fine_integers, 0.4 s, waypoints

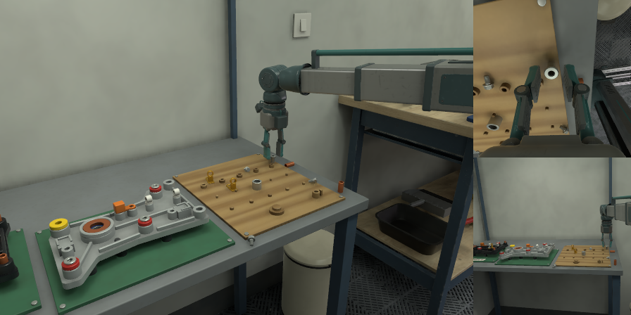R 244 -699 33, -1 0 -100, -99 12 1, 31. Base. Camera 916 139 464, -50 -78 -38, -84 55 -1
24429,-69933,3323,20783,-23433,-31,3143,0,0,0

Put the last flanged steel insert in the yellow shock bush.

24497,-69859,3247,20777,-23437,-25,0,-51,-7,0
